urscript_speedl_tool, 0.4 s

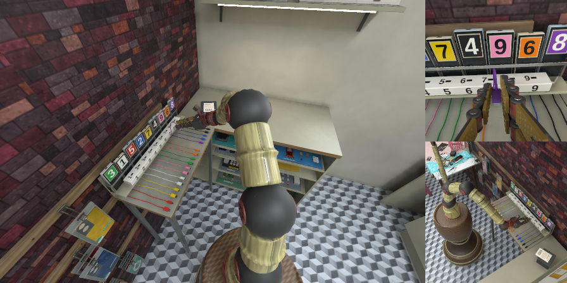R -194 622 739, -86 43 28, 31 0 95, 15. Base. Camera 765, 0 72 70, 100 0 0

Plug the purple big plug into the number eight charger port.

speedl(in_tool([0.045, 0.034, 0.120, 0.00, 0.89, -0.02]), a=5)
rq_move(255)
set_base([0.000, 0.000, 0.000])
